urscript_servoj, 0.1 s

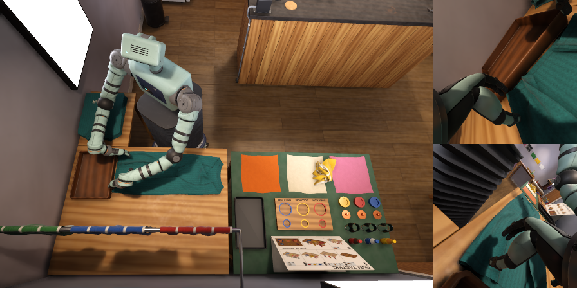R joints 45 14 -33 70 109 -115 -46, 431 -27 61, 0 1 -100, -58 82 1, 49, tips 12 9 104, 18 70 105, 3 71 105. L joints 48 21 -33 62 71 -67 -12, 592 93 58, 7 6 -100, -58 82 1, 50, tips 12 -8 104, 18 -70 105, 4 -71 105. Torso joints 315. Base. Camera 516 685 1495, -32 -18 -93, -58 81 4
servoj([0.7833, 0.2368, -0.5792, 1.2205, 1.9067, -2.0019, -0.8053]) # right
rq_move(100) # right
set_thumb([0.012, 0.009, 0.104]) # right
set_index([0.018, 0.070, 0.105]) # right
set_middle([0.003, 0.071, 0.105]) # right
servoj([0.8418, 0.3589, -0.5728, 1.0811, 1.2451, -1.1619, -0.2180]) # left
rq_move(98) # left
set_thumb([0.012, -0.008, 0.104]) # left
set_index([0.018, -0.070, 0.105]) # left
set_middle([0.004, -0.071, 0.105]) # left
set_torso([0.315])
set_base([0.000, 0.000, 0.0000])

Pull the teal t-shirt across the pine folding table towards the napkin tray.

servoj([0.7718, 0.2295, -0.5769, 1.2012, 1.8841, -1.9872, -0.8357]) # right
rq_move(98) # right
set_index([0.018, 0.069, 0.105]) # right
set_middle([0.003, 0.070, 0.105]) # right
servoj([0.8464, 0.3421, -0.5715, 1.0319, 1.2544, -1.1405, -0.2546]) # left
rq_move(97) # left
set_thumb([0.013, -0.009, 0.104]) # left
set_base([0.000, 0.000, -0.0005])
